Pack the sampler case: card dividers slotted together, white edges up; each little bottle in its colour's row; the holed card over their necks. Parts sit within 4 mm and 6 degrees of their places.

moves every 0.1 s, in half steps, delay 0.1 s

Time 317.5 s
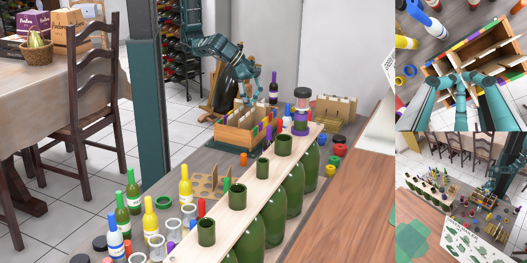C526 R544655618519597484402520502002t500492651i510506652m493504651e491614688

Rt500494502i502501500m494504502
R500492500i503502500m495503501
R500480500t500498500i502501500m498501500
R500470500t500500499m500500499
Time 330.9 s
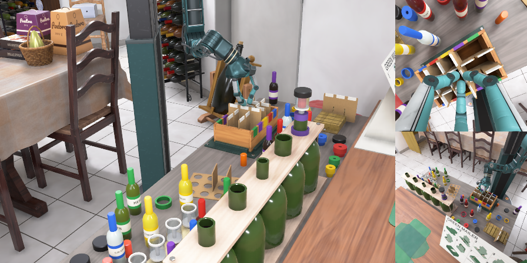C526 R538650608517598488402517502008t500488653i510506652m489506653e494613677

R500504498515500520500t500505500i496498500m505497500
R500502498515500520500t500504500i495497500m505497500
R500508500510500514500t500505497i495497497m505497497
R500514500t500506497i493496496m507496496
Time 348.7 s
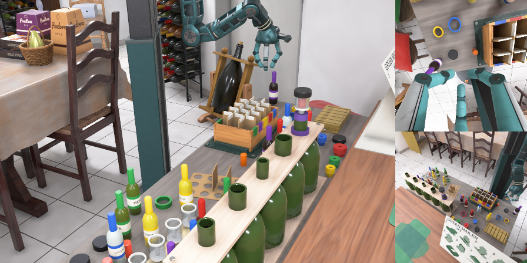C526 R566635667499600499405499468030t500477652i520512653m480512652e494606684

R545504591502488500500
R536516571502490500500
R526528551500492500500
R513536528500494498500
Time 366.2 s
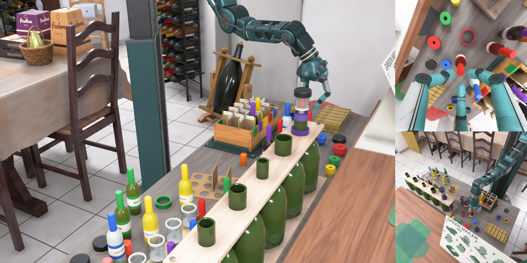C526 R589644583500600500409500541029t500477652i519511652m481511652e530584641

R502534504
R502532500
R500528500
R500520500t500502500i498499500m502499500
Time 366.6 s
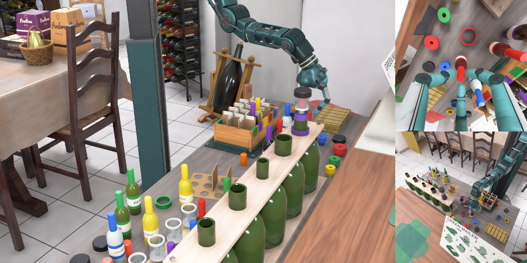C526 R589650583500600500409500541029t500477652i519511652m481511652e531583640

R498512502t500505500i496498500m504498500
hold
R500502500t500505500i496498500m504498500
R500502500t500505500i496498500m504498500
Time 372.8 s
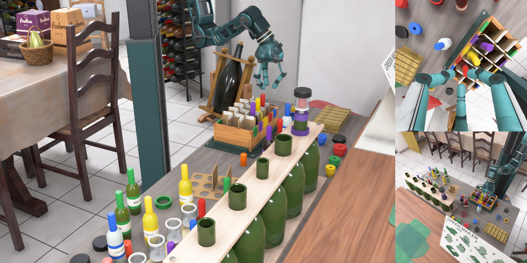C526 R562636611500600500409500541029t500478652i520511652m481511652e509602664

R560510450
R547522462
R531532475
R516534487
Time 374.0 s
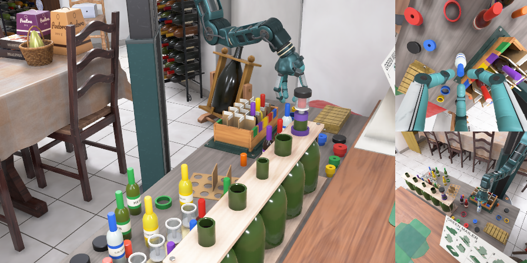C526 R574645601500600500409500541029t500477652i520511652m480511652e516598657

R502532502
R500526500
R498520500t500502500i498499500m502499500
R498512500t500504500i496498500m504498500
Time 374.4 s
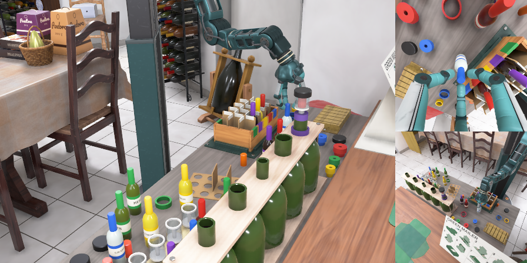C526 R575651601500600500409500541029t500477652i520511652m480511652e516599658

R500506500
Rt500504500i496498500m504498500
R500502500t500504500i496498500m504498500
Rt500504500i496498500m504498500
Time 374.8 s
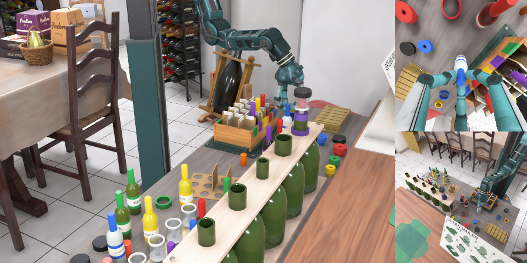C526 R574653601500600500409500541018t500482652i515509652m485509652e516599658

R500504500t500504500i496498500m504498500
R500502500t500499500i496498500m499500500
Rt500504498i494497497m506496497
Rt500513493i484491489m517490489
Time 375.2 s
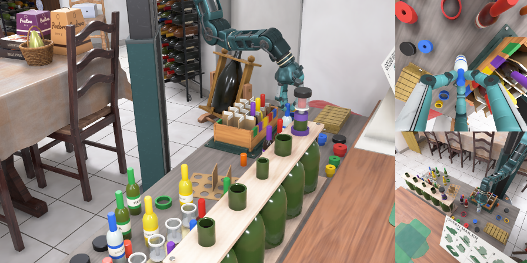C526 R574653601500600500409500541015t500483652i513507653m486508652e516599658

Rt500517491i480489486m521488486
R500498500m520488487
R500486502i482490488m519489488
R500472500
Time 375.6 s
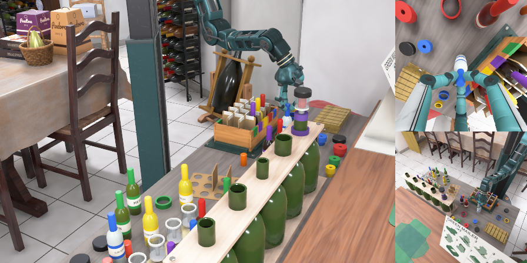C526 R574653601500600500409500541012t500485651i511507651m488507651e515599658

R502450500t500517491i480488486m522487486
R502432502t500519489i477487483m524486483
R504412510t500521488i475485481m527484481
R507402520m526484480
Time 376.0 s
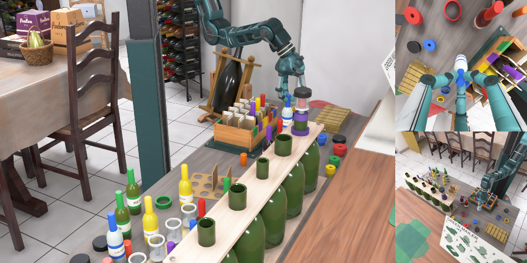C526 R575642601500600500409500541012t500485651i511506651m488507651e516598658

R511406538
R514420552
R518440563
R516458565
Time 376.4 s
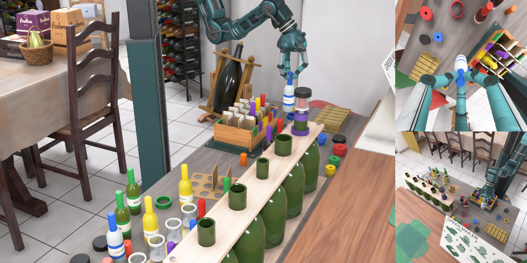C526 R577625609500600500409500541011t500485651i511506651m488507651e519598658

R500474560
R480480551
R451480540
R431478530
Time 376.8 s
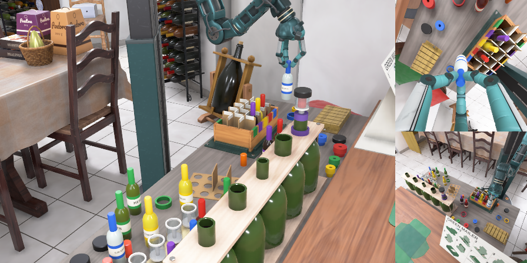C526 R574619622500600500409500541011t500485651i511506651m488507651e517600664

R427480522
R439488516
R458504509t500521488m526484481
R478520505m526484481
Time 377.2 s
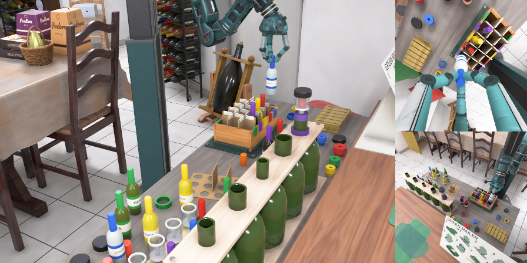C526 R562617625500600500409500541011t500485651i511506651m488507651e510603668

R492524502m526484481
R496520500m526483481
R498510500m526483481
Rm526483481
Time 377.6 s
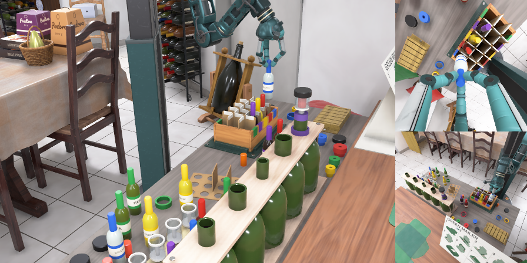C526 R560621626500600500409500541011t500485651i511506651m488507651e508604670

Rm526483481
Rm526483480
Rm526483480
R502504502m526483480
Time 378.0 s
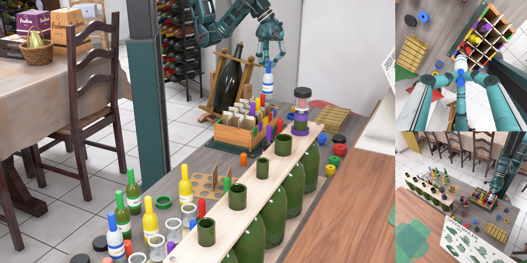C526 R560621626500600500409500541011t500485651i511506651m488507652e507604670

R504508504m526483481
R502514506m526483481
R502516504m526483480
R500520502m526483480
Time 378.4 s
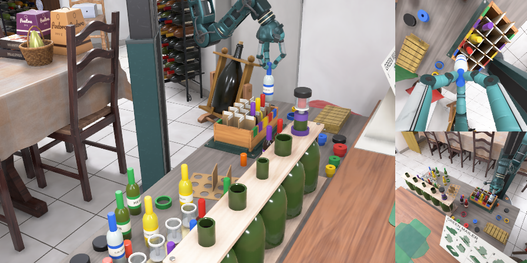C526 R561624626500600500409500541011t500485651i511506651m488507652e506604671

R498526500m526483480
R498542498m525483480
R498556498m525483480
R496570500m525483480
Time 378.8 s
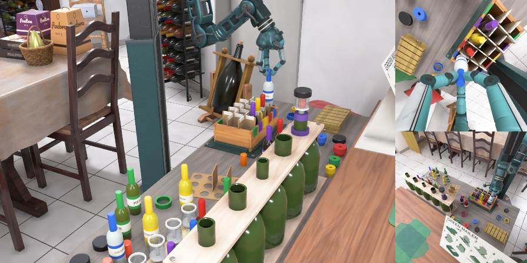C526 R561631626500600500409500541011t500485651i511506651m488507652e504605673

R498574500m525483480
R498568500m525483480
R498556500t500516491i481488487m520486486
R498538500t500506497i493496496m507495496
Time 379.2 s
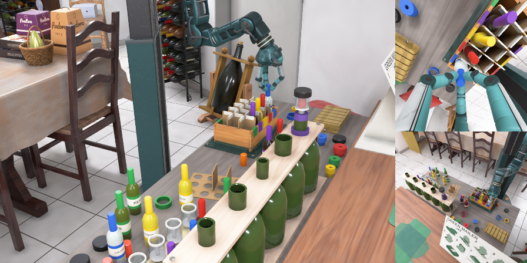C526 R560645626499600500409499541011t500485651i511506651m488507651e500606678

R500524500t500499500i501500500m499500500
R500510500t500499500
Rt500499500i501500500m499500500
hold
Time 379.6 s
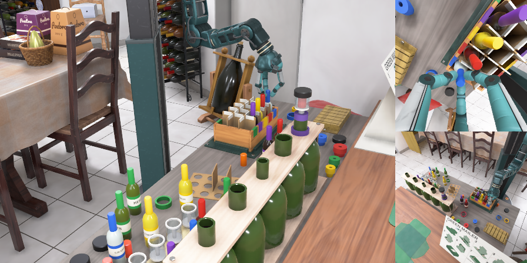C526 R560650626500600500409500541015t500483652i513507652m486508652e499606679

hold
R500484500t500498499i501501499m499501499
R500466500
R496448498496496500500t500495500i506503500m495503500
R486442494494492502500t500496501
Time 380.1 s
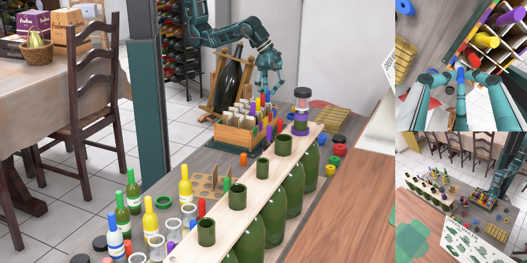C526 R560646626500600500409500541018t500481651i514508651m485509651e499606678

R470450487492490502500i505503501
R453466478492488502500
R429488466490486504500
R410506457488484506500
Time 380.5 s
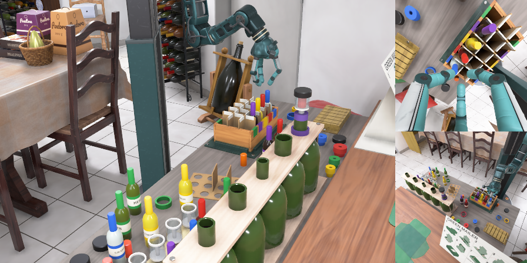C526 R555637624499600495406501535028t500477652i519511652m481511652e499606678

R404514455488484506500m499500500
R415514459488484504500
R437510470490488502500
R459508481492492502500
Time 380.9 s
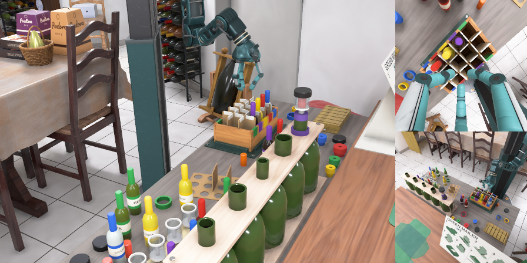C526 R537638615497599486403501524029t500477652i520511652m480511652e494606682

R480504491
hold
hold
hold
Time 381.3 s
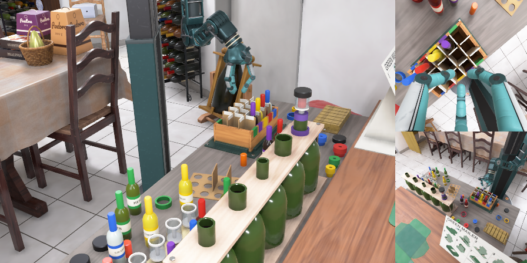C526 R531639612497598483402500521029t500477652i520511652m480512652e493606683

B500500502
B500500508
B500500518
R500500500 B500500528
B500500537
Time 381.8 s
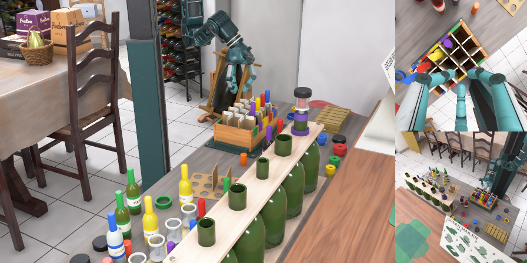C526 R533639613497598483402500519029t500477652i520511652m480512652e493606683

B500500545
R502500502 B500500554
B500500561
B500500568
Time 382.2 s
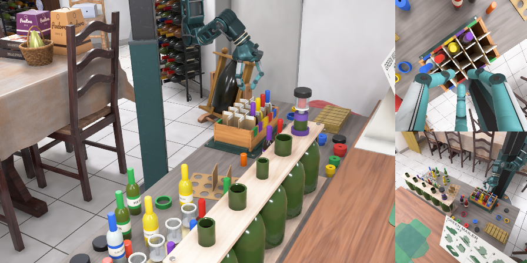C526 R541639621499598482400500507029t500477652i520511652m480512652e493606686

B500500573
B500500578
B500500582
B500500585
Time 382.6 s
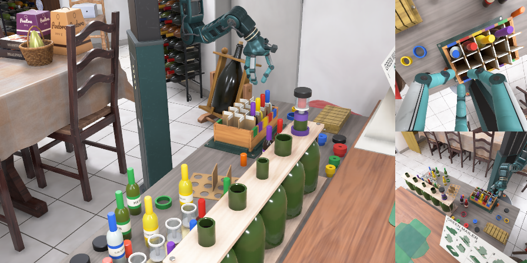C526 R554639639503598483401500483029t500477652i520511652m480512652e493606692

B500500587
B500500587
B500500587
B500500585
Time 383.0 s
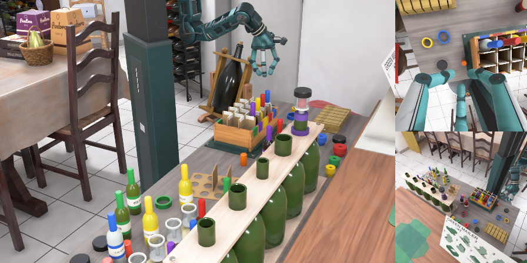C526 R562639658507598484407500463029t500477652i520511652m480512652e491606695

B500500583
B500500579
B500500575
B500500569
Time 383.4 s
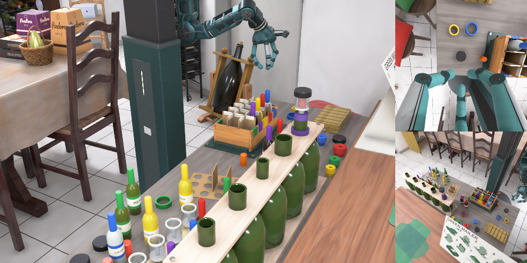C526 R566639679510598486419500442029t500477652i520511652m480512652e488606699

B500500562
B500500555
B500500547
B500500538
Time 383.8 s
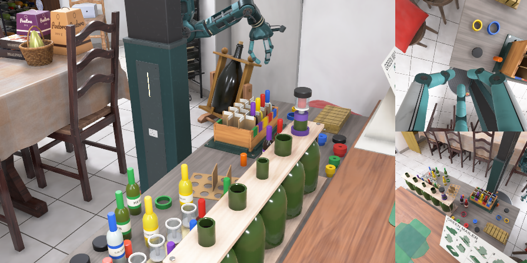C526 R566639698513598488432500427029t500477652i520511652m480512652e485606702

B500500529
R501500497 B500500520
B500500511
hold
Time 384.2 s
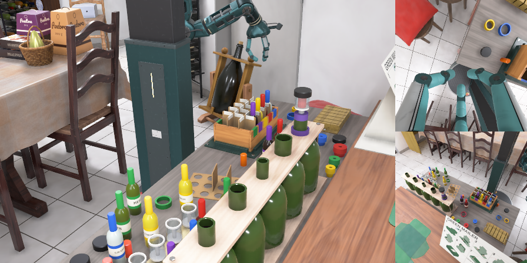C526 R565639705514598489438500422029t500477652i520511652m480512652e484606703

hold
B500500500
B498500500
B492500500
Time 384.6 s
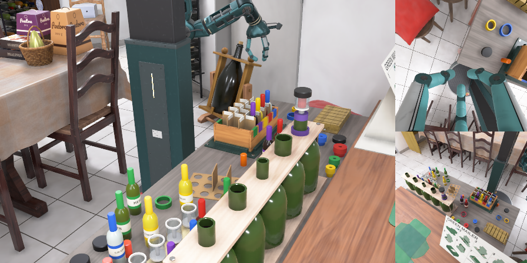C526 R565639705514598489438500422029t500477652i520511652m480512652e484606703

B484500500
B476500500
B468500499
B461500499
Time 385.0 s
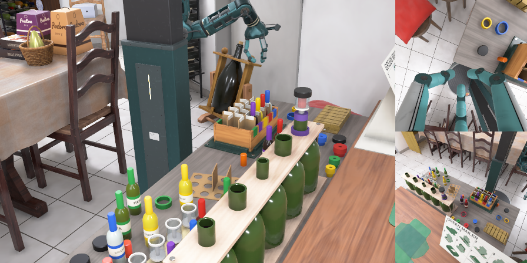C526 R561640700514598489438500422029t500477652i520511652m480512652e481606698

B454500499
B448500499
B442500499
B436500499
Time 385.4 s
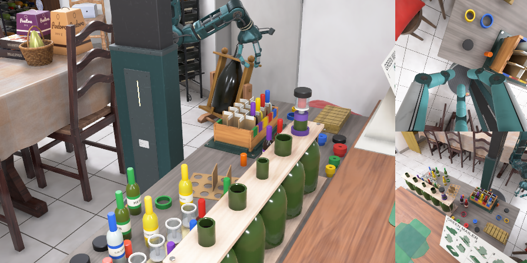C526 R552640682514598489438500422029t500477652i520511652m480512652e473606682

B432500498
B429500498
B426500498
B425500498
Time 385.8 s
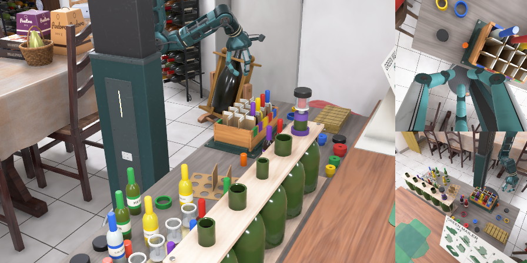C526 R539639657514598489437500422029t500477652i520511652m480512652e460606658

B424500498
B424500498
B425500498
B426500498
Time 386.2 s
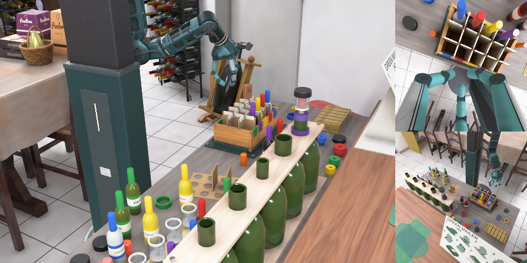C526 R522639626514598489437500422029t500477652i520511652m480512652e441606624

B429500498
B433500499
B437500499
B442500499
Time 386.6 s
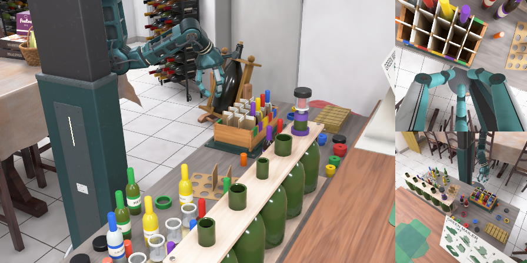C526 R510639604514598489437501423029t500477652i520511652m480512652e431606606

B448500499
B454500499
B461500499
B469500499
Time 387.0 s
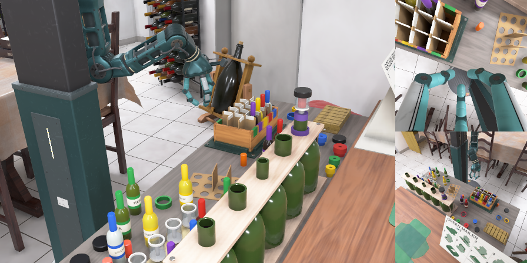C526 R499639585514598489436501423029t500477652i520511652m480512652e420606586

B477500499
B485500499
B492500500
B498500495
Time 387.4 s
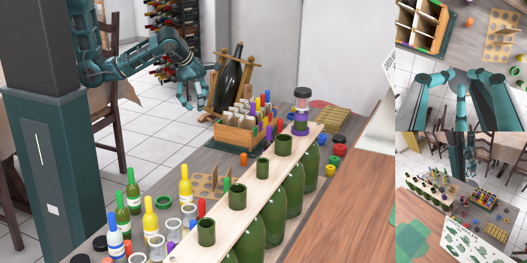C526 R495639577514598489436501423029t500477652i520511652m480512652e415606577

B500500484
B501500468
B500500453
R500500496 B500500441
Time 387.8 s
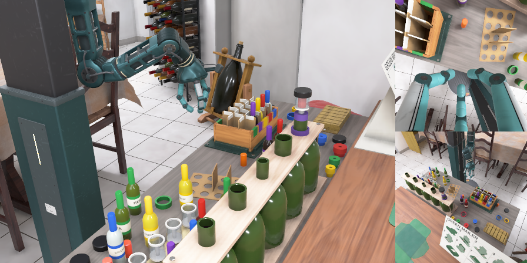C526 R496639572513598488432500427029t500477652i520511652m480512652e415606576

B500500432
B500500426
B500500423
B500500422
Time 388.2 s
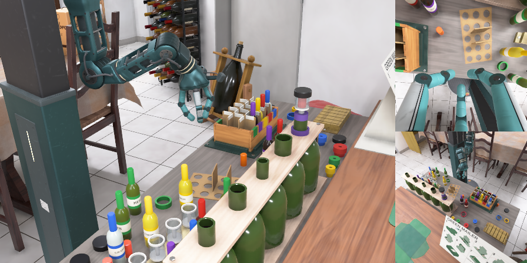C526 R497639553511598486419500441029t500477652i520511652m480512652e418606574

B500500424
B500500429
B500500437
B500500449
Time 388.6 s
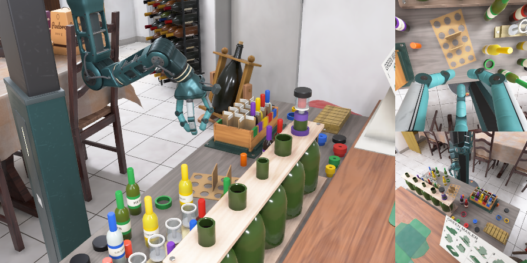C526 R493640534507598484408500460029t500477652i520511652m480512652e421606570

B500500462
B500500476
hold
R501500503
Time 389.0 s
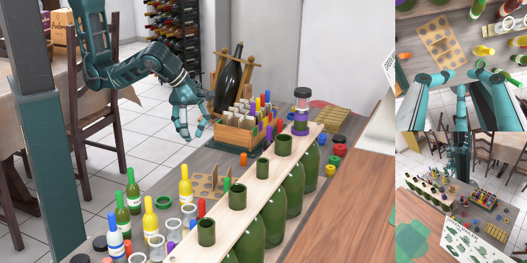C526 R490639525506598484405500469029t500477652i520511652m480512652e422606568

hold
hold
hold
hold
R498502487502506501500
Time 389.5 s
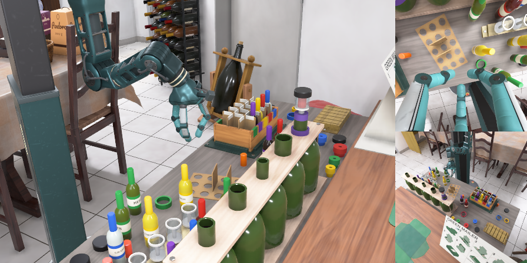C526 R490639525506598483405500469029t500477652i520511652m480512652e422606568

R496504473506512501500
R492506455509520500500
R489510444511526501500
R488510437512528502500
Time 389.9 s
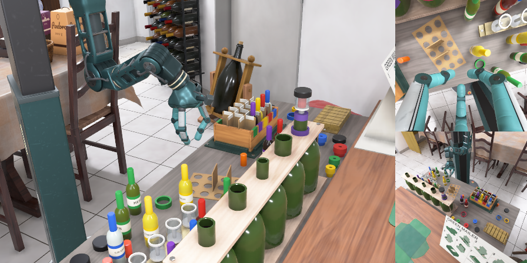C526 R490640521504599487403501476029t500477652i520511652m480512652e424606566

R488510437512528502500
R488510437512528502500
R489510440511528501500
R492506452508522502500
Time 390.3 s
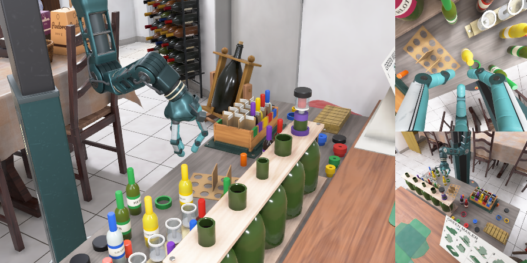C526 R487643508501600495400501496029t500477652i520511652m480512652e429605559

R495504468506514501500
R497502485
R498500495500502500500
hold
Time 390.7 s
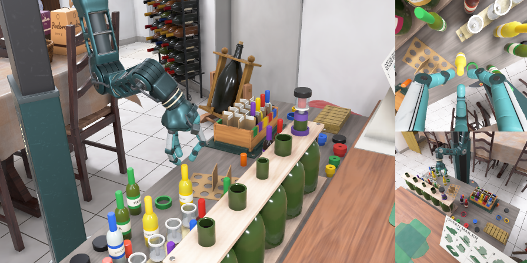C526 R486644501500600501400500508029t500477652i520511652m480512652e431604554

hold
R503514504
R504526505
R503534504
